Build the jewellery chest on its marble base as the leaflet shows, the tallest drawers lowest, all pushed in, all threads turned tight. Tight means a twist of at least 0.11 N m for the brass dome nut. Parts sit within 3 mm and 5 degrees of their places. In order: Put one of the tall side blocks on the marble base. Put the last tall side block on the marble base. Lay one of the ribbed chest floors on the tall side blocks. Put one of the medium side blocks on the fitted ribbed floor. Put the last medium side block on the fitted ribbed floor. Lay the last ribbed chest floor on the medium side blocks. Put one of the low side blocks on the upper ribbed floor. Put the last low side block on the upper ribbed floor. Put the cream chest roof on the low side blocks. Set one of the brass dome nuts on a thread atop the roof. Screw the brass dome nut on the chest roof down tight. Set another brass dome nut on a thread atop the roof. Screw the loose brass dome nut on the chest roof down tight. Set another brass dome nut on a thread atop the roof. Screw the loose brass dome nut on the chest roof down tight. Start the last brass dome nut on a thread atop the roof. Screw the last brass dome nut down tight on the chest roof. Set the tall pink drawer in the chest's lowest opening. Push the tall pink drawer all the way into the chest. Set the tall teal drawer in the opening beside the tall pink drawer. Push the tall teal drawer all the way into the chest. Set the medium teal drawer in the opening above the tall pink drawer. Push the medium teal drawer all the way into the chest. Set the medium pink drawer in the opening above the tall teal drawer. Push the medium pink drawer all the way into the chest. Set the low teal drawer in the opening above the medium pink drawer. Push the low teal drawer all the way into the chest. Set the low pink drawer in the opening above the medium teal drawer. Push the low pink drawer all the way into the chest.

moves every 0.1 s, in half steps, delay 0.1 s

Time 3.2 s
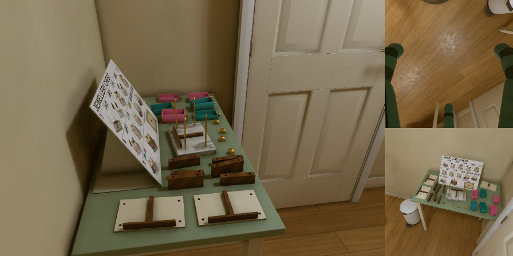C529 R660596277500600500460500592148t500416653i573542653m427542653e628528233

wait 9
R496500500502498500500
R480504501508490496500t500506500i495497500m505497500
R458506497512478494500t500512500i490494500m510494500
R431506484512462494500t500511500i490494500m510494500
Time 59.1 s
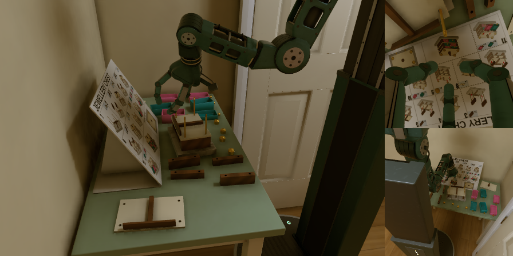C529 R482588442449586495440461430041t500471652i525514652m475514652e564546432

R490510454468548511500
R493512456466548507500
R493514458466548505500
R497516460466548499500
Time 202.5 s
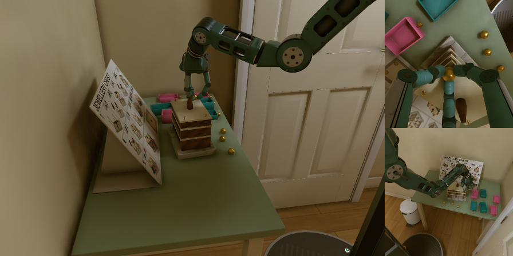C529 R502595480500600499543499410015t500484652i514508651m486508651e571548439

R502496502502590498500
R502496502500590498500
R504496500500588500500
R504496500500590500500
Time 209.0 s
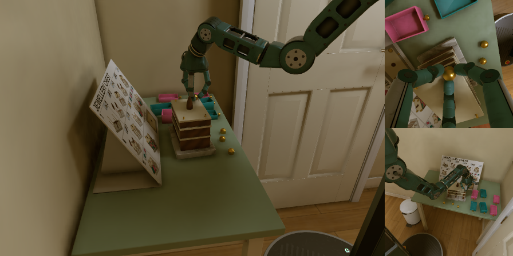C529 R503595480500600500571500429020t500483653i516509653m484509653e574549439

Rt500504498i496498498m504498498
Rt500512494i486492492m513493492
Rt500516492i481489489m517490489
Rt500516492i481489489m518490489
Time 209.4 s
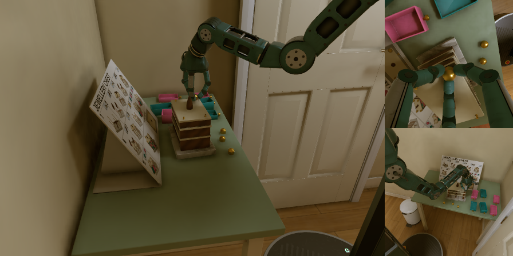C529 R503595480500600500571500429016t500484653i514508652m486508652e574549439

Rt500514493i483490490m516491490
R502498498500502500500
R500498500500528500500
R500498502500558500500t500515493i483490490m517490490
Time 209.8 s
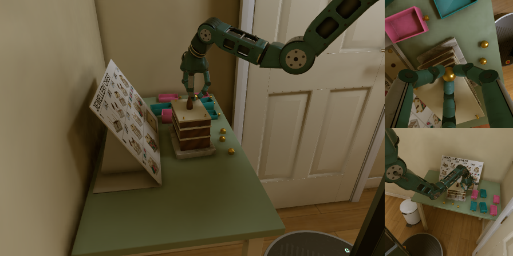C529 R503595480500600500569500427015t500485652i514508652m486508652e574549439

R500498500500576500500t500517492i481488488m520488488
R500498498500578500500t500518490i479487486m523487485
R498498500502556500500t500520489i478487485m523486485
R500498502502526500500
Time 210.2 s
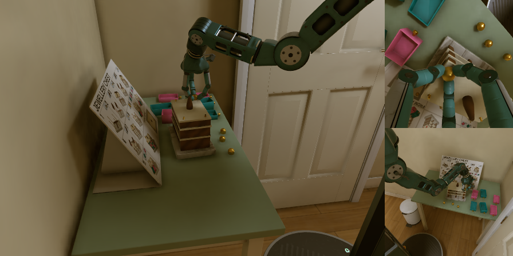C529 R503595480500600500524500403015t500484653i514508652m486508652e569546438

R502498500i477486485m522487486
hold
hold
R502498500500516500500
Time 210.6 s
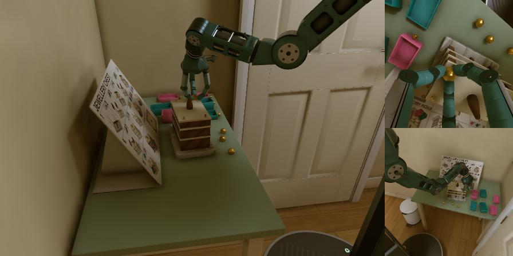C529 R503595480500600500519500402015t500485652i514508652m486508652e567545438

R502498500500536500500
R502498498500548500500
R500498498500550500500
R500498498500536500500
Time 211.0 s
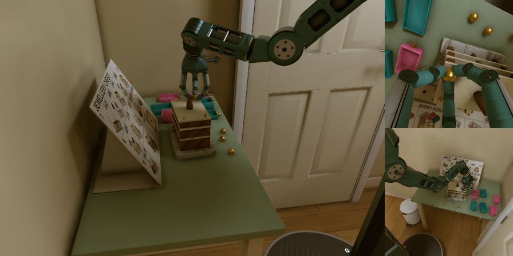C529 R503595480500600500494500400015t500486652i513508652m485508652e564543439

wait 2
Rt500516491i481489488m520488487
Rt500507497i492495496m509495496
Rt500499500i501500500m500500501
Rt500499500m499500500
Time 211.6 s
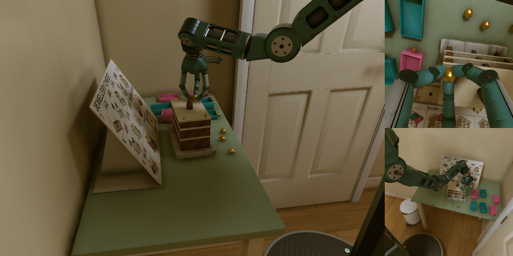C529 R503595480500600500483500401015t500485652i513508652m485509652e562541439

Rt500499500i501501500m499501500
Rt500499499i501501499m498501499
Rt500496499i503502499m496502499
Rt500494500i504502500m496502500
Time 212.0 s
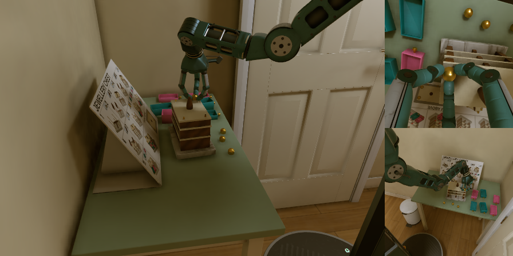C529 R503595480500600500483500402020t500482653i516509652m483510652e562541439

Rm498501500
Rt500498500
Rt500498500i502501500m498501500
R500482500t500497500i503502500m497502500
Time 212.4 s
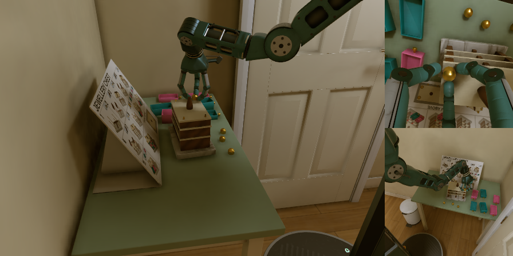C529 R503595480500600500482500402029t500477652i520511652m480511652e562541439

R502460500
R514444500500492500500
R534442503500480500500
R556478502500466500500
